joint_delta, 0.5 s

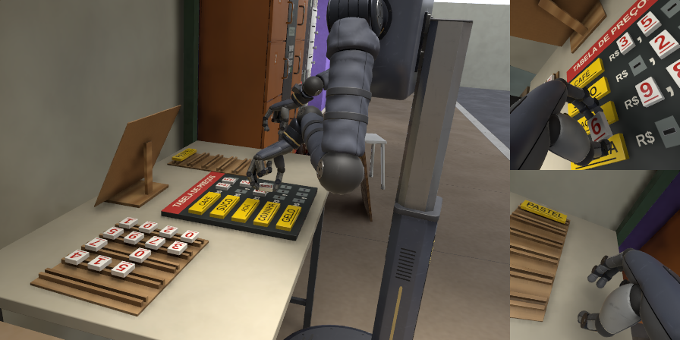R joints 26 74 -63 118 14 -38 84, 460 -298 979, 11 21 -97, 99 -9 10, 43, tips 15 18 125, 24 75 126, 6 76 125, -10 40 66, -22 39 59. L joints -10 24 -54 127 -34 -103 66, 281 148 926, -8 21 -97, -93 -36 -1, 34, tips 14 -21 125, 23 -70 125, 6 -70 125, -10 -43 56, -22 -42 51. Torso joints 880. Base. Camera -164 1169 1344, 40 -86 -32, -89 -44 6

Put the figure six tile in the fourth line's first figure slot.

R500500500502501498500501t500500500i500499500m500500500r500500500l500500500 L523433405416457544478485t501488498i499506499m500506498r500500500l500500500 B500500500
